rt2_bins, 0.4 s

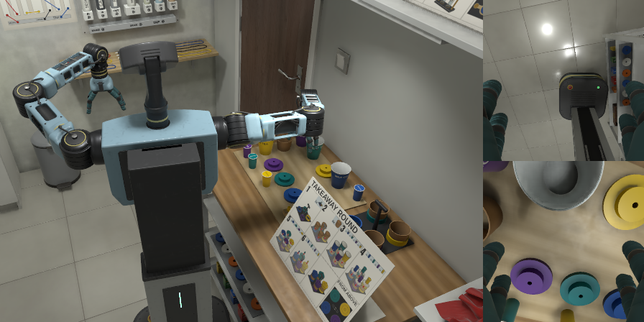R 397 -611 131, 0 0 -100, -89 -46 0, 110, tips 19 -63 131, 19 63 131, -19 63 131, -19 -63 131. L 525 182 329, 0 0 -100, 0 -100 0, 112, tips 19 66 131, 19 -66 131, -19 -66 131, -19 66 131. Base. Camera -1039 22 1207, 77 -19 -61, -23 -97 2

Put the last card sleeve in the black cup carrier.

0 128 128 128 128 128 128 5 128 128 128 128 128 128 128 128 128 128 128 128 128 128 128 128 128 128 0 128 128 128 128 128 128 128 128 128 128 128 128 197 145 128
